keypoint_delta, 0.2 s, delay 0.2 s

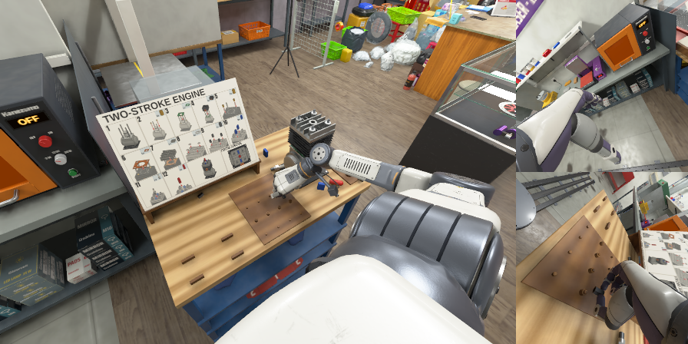R 85 666 513, -15 94 31, -90 0 -44, 2, tips 18 34 106, 18 58 108, 7 44 66, -10 42 59, -22 41 53. L -575 171 -158, 0 100 0, 70 0 -72, 96, tips 15 12 123, 21 -106 124, 4 -106 125, -13 -107 122, -28 -104 102. Base. Head -44 47. Camera 686, 0 73 68, 100 0 0

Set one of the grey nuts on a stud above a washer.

R503470501490495510498495514t500502499i501497498m500501499r500500500l500500501 B500500500
